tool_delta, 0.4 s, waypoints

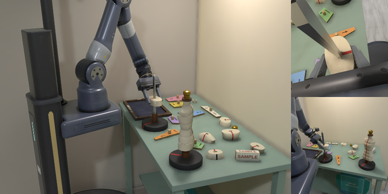R 34 499 1456, 30 75 -59, -88 -3 -48, 57. Base. Camera 638, -1 31 95, 100 2 0

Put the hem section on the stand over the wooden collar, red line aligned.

R464499539500499500494 B500500500
